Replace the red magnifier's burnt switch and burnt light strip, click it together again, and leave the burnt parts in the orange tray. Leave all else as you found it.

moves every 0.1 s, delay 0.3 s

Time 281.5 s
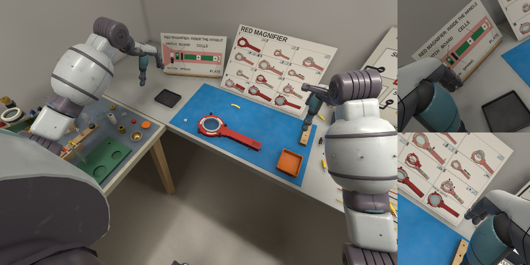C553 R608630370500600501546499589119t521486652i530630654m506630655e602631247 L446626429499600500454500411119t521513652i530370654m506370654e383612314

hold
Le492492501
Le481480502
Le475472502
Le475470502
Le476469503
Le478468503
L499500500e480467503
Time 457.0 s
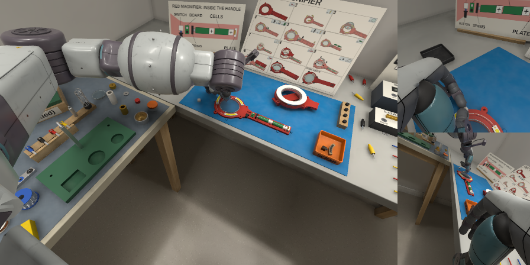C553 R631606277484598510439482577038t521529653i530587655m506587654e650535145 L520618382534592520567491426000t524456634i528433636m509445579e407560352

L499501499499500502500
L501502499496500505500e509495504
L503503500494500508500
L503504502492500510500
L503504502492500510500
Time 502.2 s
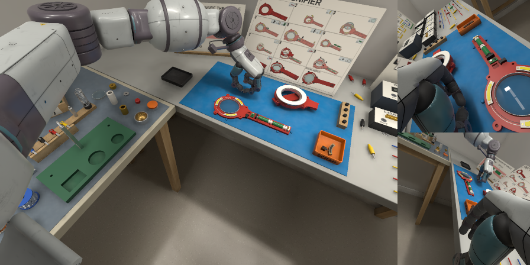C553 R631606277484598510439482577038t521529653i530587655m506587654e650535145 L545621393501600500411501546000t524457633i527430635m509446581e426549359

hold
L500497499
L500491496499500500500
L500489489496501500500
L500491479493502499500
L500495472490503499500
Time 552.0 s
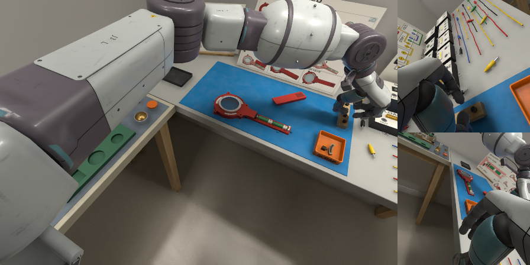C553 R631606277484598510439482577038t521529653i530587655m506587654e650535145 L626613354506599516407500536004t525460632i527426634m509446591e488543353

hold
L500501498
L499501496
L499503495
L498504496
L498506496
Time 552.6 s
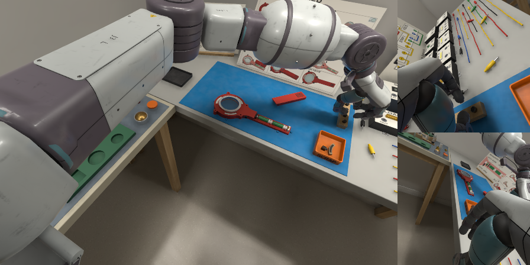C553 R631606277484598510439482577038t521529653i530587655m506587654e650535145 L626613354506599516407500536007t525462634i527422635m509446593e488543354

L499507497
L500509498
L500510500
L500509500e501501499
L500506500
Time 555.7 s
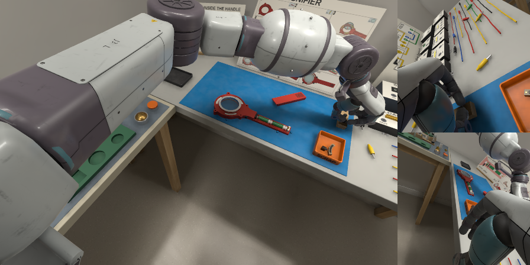C553 R631606277484598510439482577038t521529653i530587655m506587654e650535145 L625619352506599516407500536000t524456633i527429635m509446584e488545354

L500491500
L498487500500499500500
L493485501
L481487503500497500500
L467492505500494500500e467485511
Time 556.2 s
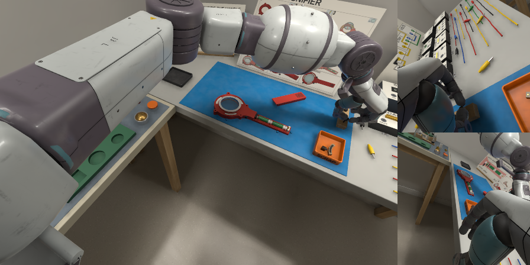C553 R631606277484598510439482577038t521529653i530587655m506587654e650535145 L625615352506599516407500536000t524456633i527429635m509446584e487543354

L455496507500492500500e455485513
L447498508499491500500e450487512
L443500508499491500500e445491510
L442499509499491500500e443491507
L440501508499490501500e442494504
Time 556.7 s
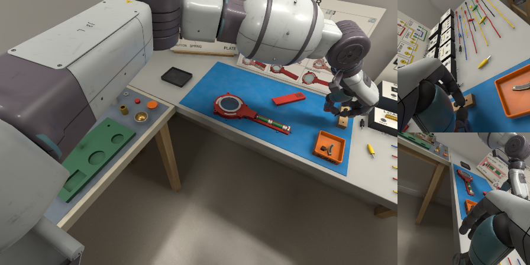C553 R631606277483598510439482577038t521529653i530587655m506587654e650535145 L612610353505598517404500528000t524456633i527429635m509446584e474537358

L440500509499490501500e442495501
L440501508499490501500e442497498
L440501508500490501500e443498495
L442500509500490501500e445497492
L445500508500490501500e447500489
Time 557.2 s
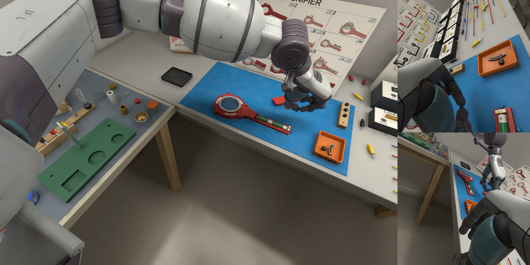C553 R631606277483598510439482577038t521529653i530587655m506587654e650535145 L580610358503599517401501510000t524456633i527429635m509446584e442533362

L451500507500491501500e453501488
L457502506499493501500e461499489
L466503506499494501500
L473503505500495501500
L484505503
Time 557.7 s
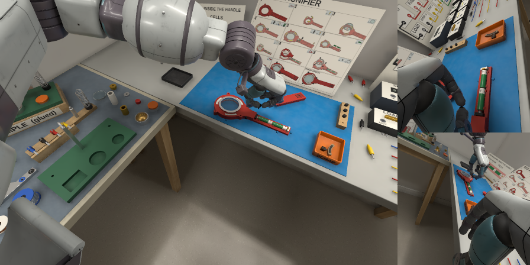C553 R631607277484598510439482577038t521529653i530587655m506587654e650536145 L548610362499598517400501491000t524456633i527429635m509446584e409533356

L492510501500499501500
hold
L500503500
hold
hold
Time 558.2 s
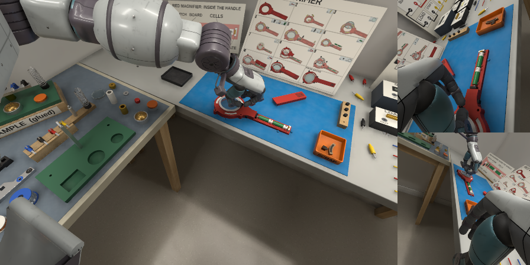C553 R631605277484598510439482577038t521529653i530587655m506587654e650535145 L537612364497599517401500485000t524456633i527429635m509446584e401534353

hold
L500500498
L501501496
L501502495
L501502495
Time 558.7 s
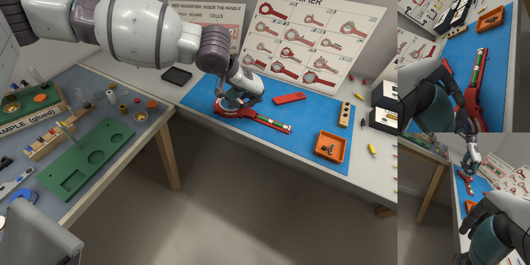C553 R631605277484598510439482577038t521529653i530587655m506587654e650535145 L537612363497599517401500485000t524456633i527429635m509446584e401534353

L501501495
L501502495
L500503495
L500504496
L501504498
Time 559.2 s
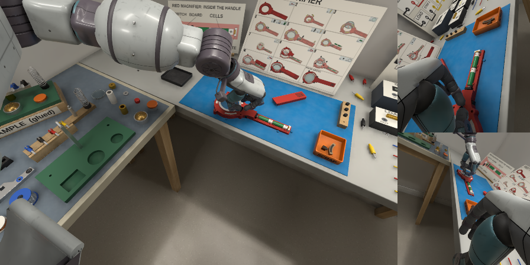C553 R631605277484598510439482577038t521529653i530587655m506587654e650535145 L537613360497598517401500485000t524456633i527429635m509446584e402535353

L501505500
L501505501
L500504501
L500503500
L500503500
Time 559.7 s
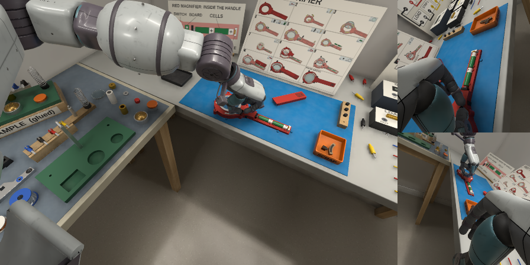C553 R631605277484598510439482577038t521529653i530587655m506587654e650535145 L538616360497598517401500485000t524456633i527429635m509446584e402536353

hold
hold
hold
L500503500t501496499i501505498
L499505500t501493498i502507497m500499498
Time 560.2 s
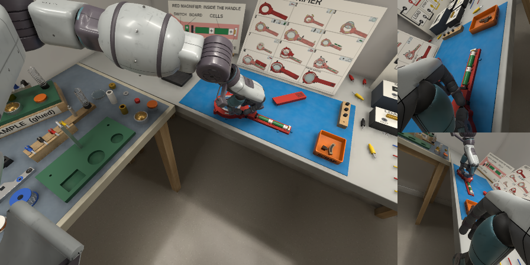C553 R631605277484598510439482577038t521529653i530587655m506587654e650535145 L538616360497598517401500485000t524456632i527429635m509446584e402537353

L499506501i502508496m500499497
L499507502t501492497i501508496
L499509501m500499497e501500500
L498512501t501493497
L498513501
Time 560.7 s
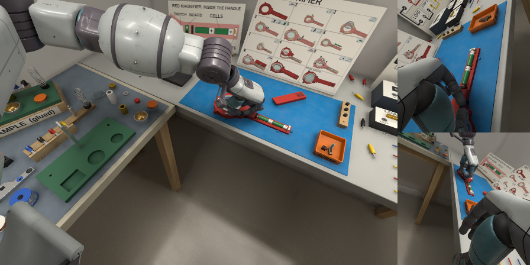C553 R631605277484598510439482577038t521529653i530587655m506587654e650535145 L538617360497598517401500485000t524456633i528429635m509445581e402537353

L498513501
L499506501
L500501500
L500500500
L500501500500500500500
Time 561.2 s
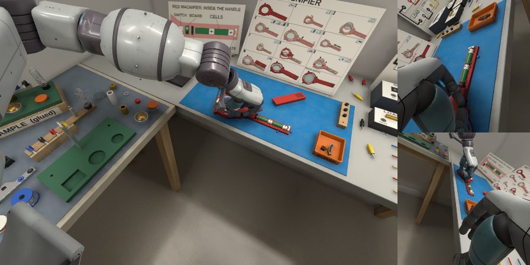C553 R631606277484598510439482577038t521529653i530587655m506587654e650535146 L538620360498598517401500485000t524456632i527429635m509444579e402538354

hold
hold
Lt501494498i501506497
Lt500498499i500502499
Lt500501500i500499500
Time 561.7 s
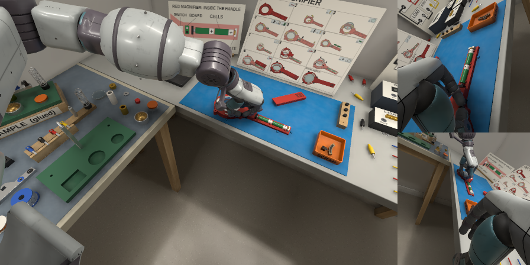C553 R631606277484598510439482577038t521529653i530587655m506587654e650535145 L538620360497598517401500485000t524456632i527429635m509444579e402538353

hold
L500501500t500502500i500499500
Li500498500
Lt500504500i499496500
Lt500504500i499494500
Lt500503500i499494501
Li499495501
L500499500i499496501
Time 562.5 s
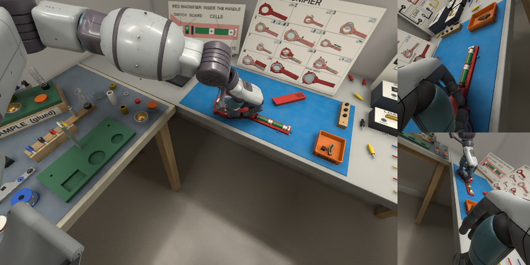C553 R631606277484598510439482577038t521529653i530587655m506587654e650535145 L538620360497599517401500485002t524458632i527427634m509444579e402538353

L500493501
L502486501
L512481500500502500500i500501500m500501506
L525480500500504500500t500500501m500502509e522488508
L541485500500506500500i500502500m500502509e540487513
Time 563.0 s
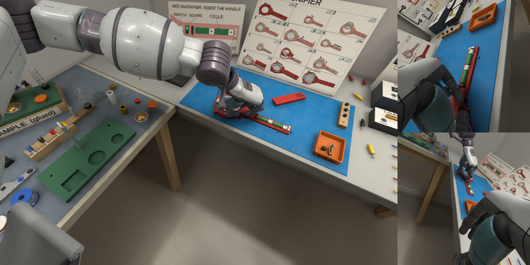C553 R631606277484598510439482577038t521529653i530587655m506587654e650535145 L538619360497598517401500485009t524461632i526420635m509444579e402538353

L553491500500508500500m500500507
L561497500500510501500m500500505
L564497501500511500500
L564500500500511500500m500500502e562500507
L564500501500510499500e562500504
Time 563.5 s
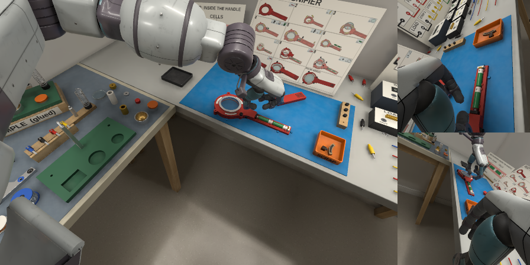C553 R631606277484598510439482577038t521529653i530587655m506587654e650535145 L557610360499599517400500496007t524461633i526422635m509446590e424532360

L565499501500510499500e562504500
L564501500500510499500e562510497
L564498501501510499500e561509493
L561503500501510499500e559514490
L556499501501509499500e554513487
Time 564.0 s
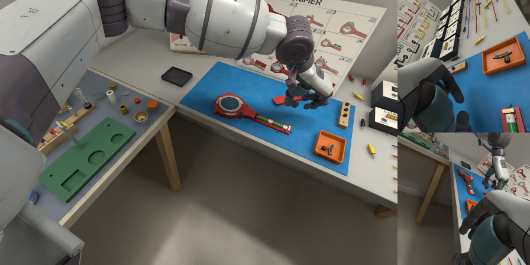C553 R631606277484598510439482577038t521529653i530587655m506587654e650535145 L589610360501599516401499514007t524461633i526422635m509446592e452533362

L548501501501508499500e548513486
L540501501501506499500
L531505500501505499500
L519508501
L509510501501501499500
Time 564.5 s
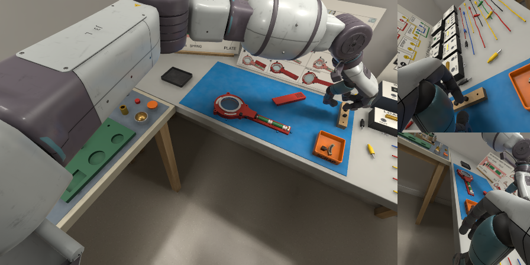C553 R631606277484598510439482577038t521529653i530587655m506587654e650535145 L621610361505599515405500531007t524461633i526422635m509446592e483540356

L503506501
hold
hold
hold
L497506496
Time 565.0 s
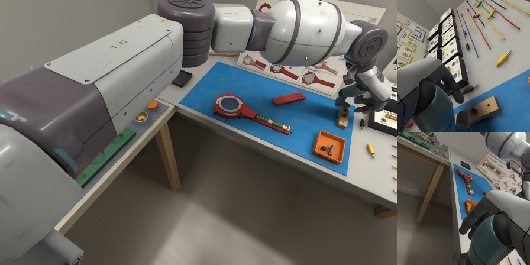C553 R631606277484598510439482577038t521529653i530587655m506587654e650535145 L630613361506599516407500536007t524461633i526422635m509446592e493545351

L496511492
L497513494
L499510498e500502500
L500508500
L500505500
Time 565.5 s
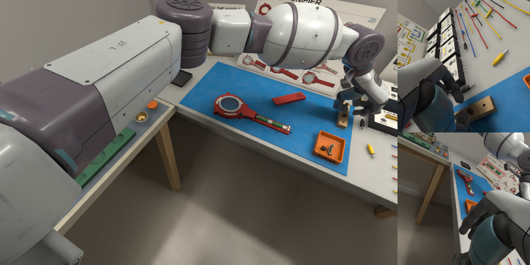C553 R631606277483598510439482577038t521529653i530587655m506587654e650535145 L629616359506599516407500536007t524461633i526422635m509446592e492546352

hold
L500501500
hold
hold
Lt500499500i500502500
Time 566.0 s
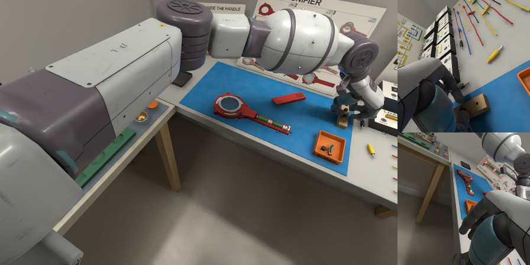C553 R631606277484598510439482577038t521529653i530587655m506587654e650535145 L629620358506599516407500536007t524461633i526422635m509446592e492547352

Lt501495500i501505500
hold
Lt500496500i500505500
Lt500497500i500500499
Li500498500
Lt500497500
Lt500496500
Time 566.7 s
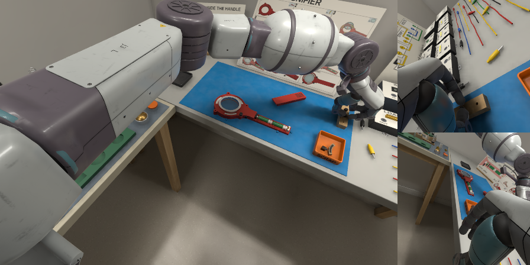C553 R631606277484598510439482577038t521529653i530587655m506587654e650535145 L629619358506599516407500536000t524456633i527427635m509446592e492547352

Lt500500499i500502499
Lt500499499i500503499m500500497
Lm500501496
Lt500499499i500502499
L500500500i500502500m500500496
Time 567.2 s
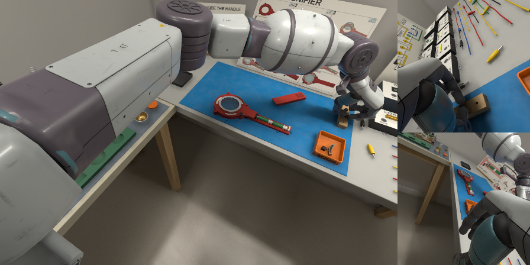C553 R631606277484598510439482577038t521529653i530587655m506587654e650535145 L629619358506599516407500536000t524454633i527427635m509446592e492547352

Lm500500496
hold
Lt500498499m500499497
hold
L500498500m500499498
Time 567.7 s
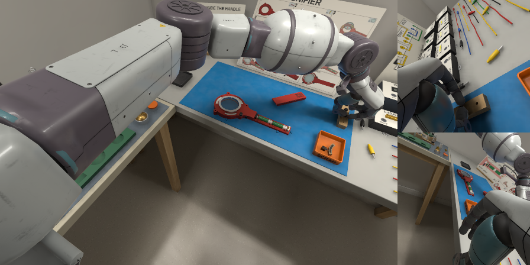C553 R631606277484598510439482577038t521529653i530587655m506587654e650535145 L629619358506599516407500536000t524455633i527428635m509446586e492547352

L500497500
L500497500
hold
hold
hold
L500497500
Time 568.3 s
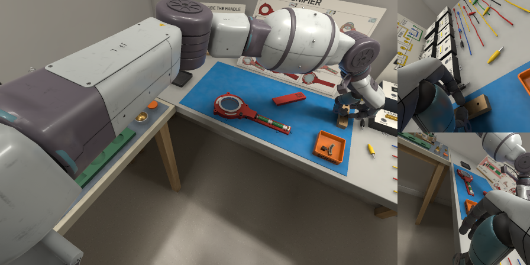C553 R631606277484598510439482577038t521529653i530587655m506587654e650535145 L629618358506599516407500536000t524455633i527428635m509445583e492546352

L500494500
L500492500
L499492500
L497488501500501500500
L491485502500503500500
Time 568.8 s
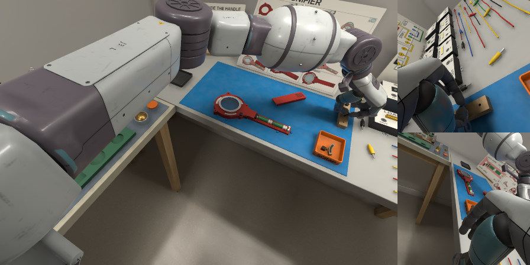C553 R631606277484598510439482577038t521529653i530587655m506587654e650535145 L629617358506598516407500536000t524455633i527428635m509445583e492546352

L477487504499507501500e480495508
L463492506499511501500e468500511
L450496509499515501500e457508512
L441499510499517501500e452511512
L436501511498519501500e450511510
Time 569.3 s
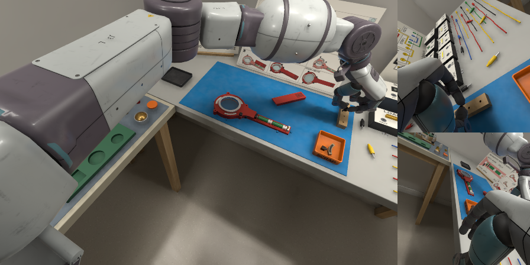C553 R631606277483598510439482577038t521529653i530587655m506587654e650535145 L620610360508599515411500545000t524455633i527428635m509445583e483543355

L435501511498520501500e452509508
L435501511499520501500e453509505
L435502510499519502500e456507503
L436500511499519502500t501498500i501503498e458505501
L437501510499519501500e459505499
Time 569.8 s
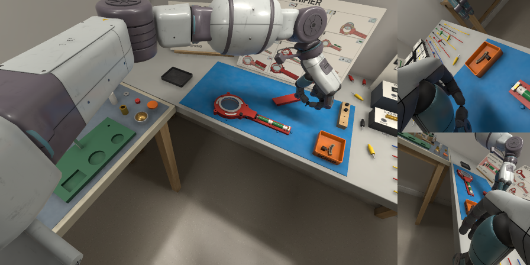C553 R631606277483598510439482577038t521529653i530587655m506587654e650535145 L590610365512598512429500570000t524455633i527427635m509445583e461547360

L443501509499517501500e464502498
L451501509499515501500e472500498
L459503507499513502500e478500498
L468505505499510502500e484501498
L480508503500506501500
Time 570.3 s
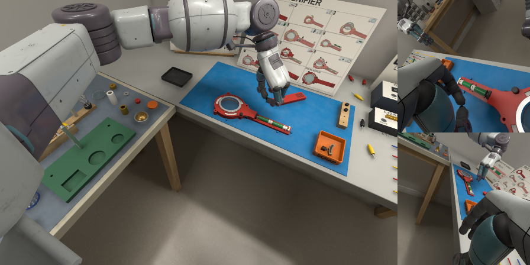C553 R631606277484598510439482577038t521529653i530587655m506587654e650535145 L556610370517598508458500591000t525455633i527428635m509445583e434550360

L490510502500503501500
L497508500
L500503500
hold
hold
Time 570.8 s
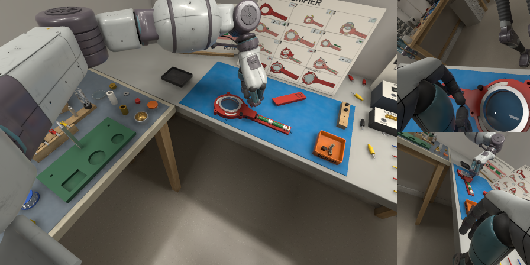C553 R631606277484598510439482577038t521529653i530587655m506587654e650535145 L546613371517598506468500595000t525455633i527428635m509445583e429552359

hold
L499501501
L498503501
L497504501
L498504501
L499504500
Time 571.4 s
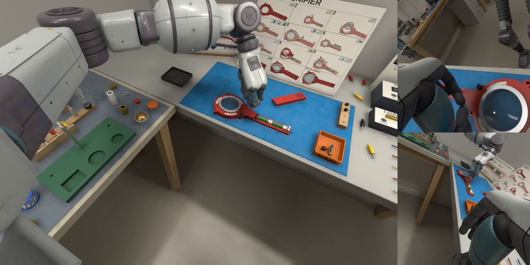C553 R631606277484598510439482577038t521529653i530587655m506587654e650535145 L545613371516599506468500595000t525455633i527428635m509445583e429552359

L501505500
L501505500
L501504500
L500503500
L500503499
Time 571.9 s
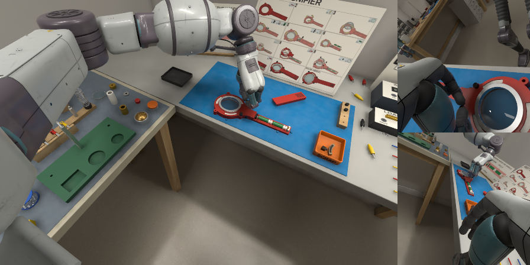C553 R631606277484598510439482577038t521529653i530587655m506587654e650535145 L545616372516599506468500595000t525455633i527428635m509445583e429553359

hold
L500502500
hold
hold
L500503500t500497498
